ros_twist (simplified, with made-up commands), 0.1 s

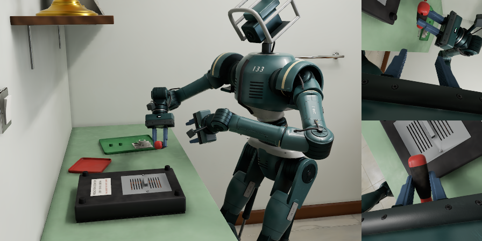R 466 -107 167, 25 45 -86, 79 -61 -8, 29. L 406 31 241, 0 -91 -42, -1 -42 91, 56. Base. Camera 1179 1267 659, -49 -83 -25, -86 51 -1

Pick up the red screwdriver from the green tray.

right_twist: {linear: {x: -0.058, y: 0.072, z: 0.044}, angular: {x: 0.10, y: -0.16, z: 0.69}}
right_gripper: {position: 0.000}
left_twist: {linear: {x: 0.000, y: 0.000, z: 0.000}, angular: {x: 0.00, y: 0.00, z: 0.00}}
left_gripper: {position: 0.056}
cmd_vel: {linear: {x: 0.000, y: 0.000}, angular: {z: 0.00}}
